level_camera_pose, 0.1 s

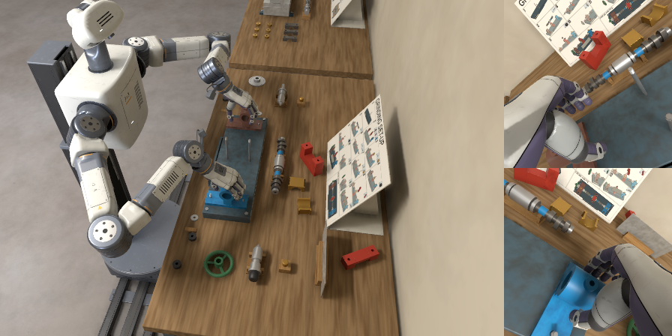R -83 1040 860, 0 100 8, 99 1 -13, 59, tips 15 10 125, 21 84 125, 4 84 126, -12 86 122, -28 88 109. L -41 990 1154, 0 100 0, -99 0 14, 59, tips 15 -10 125, 21 -84 126, 4 -84 125, -12 -85 121, -28 -87 109. Base. Camera 1145, 0 74 68, 100 0 0
R479760465500600508599501487059t500500500i500500500m500500500r500500500l500500500 L490747538500600500401500514059t500500500i500500500m500500500r500500500l500500500 B500500500

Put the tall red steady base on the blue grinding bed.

R479752465500600508599501487059i501500500r500499500l500499500 Lr499500500
